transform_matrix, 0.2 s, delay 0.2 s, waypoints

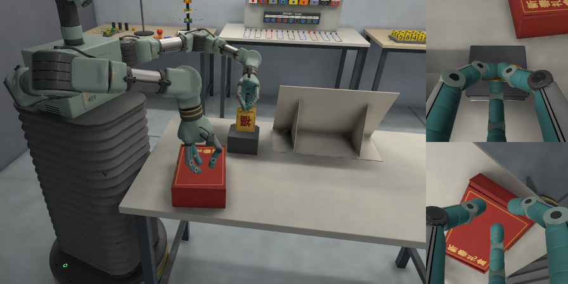R 579 -130 959, 16 7 -98, -90 -40 -17, 30, tips 0 -23 147, 20 11 146, -20 12 146. L 536 330 938, 24 -79 -57, -75 -53 41, 0, tips 0 7 147, 6 -3 144, -7 -5 146. Base. Camera 928 -796 1469, -37 78 -50, 90 44 1
right matrix: 0.408 -0.899 0.158 0.579 -0.913 -0.402 0.070 -0.130 0.000 -0.173 -0.985 0.959; gripper: 0.030; thumb: 0.000 -0.023 0.147; index: 0.020 0.011 0.146; middle: -0.020 0.012 0.146
left matrix: 0.621 -0.745 0.242 0.536 -0.325 -0.526 -0.786 0.330 0.713 0.409 -0.569 0.938; gripper: 0.000; thumb: 0.000 0.007 0.147; index: 0.006 -0.003 0.144; middle: -0.007 -0.005 0.146
base: 0.000 0.000 0.000

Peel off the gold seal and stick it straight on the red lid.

right matrix: 0.407 -0.899 0.161 0.579 -0.913 -0.401 0.067 -0.129 0.005 -0.175 -0.985 0.959; gripper: 0.031; thumb: 0.000 -0.024 0.146; index: 0.020 0.012 0.147
left matrix: 0.639 -0.735 0.226 0.530 -0.375 -0.554 -0.743 0.348 0.671 0.390 -0.630 0.979; thumb: 0.000 -0.003 0.142; index: -0.002 0.001 0.140; middle: 0.004 0.002 0.139
base: 0.000 0.000 -0.001
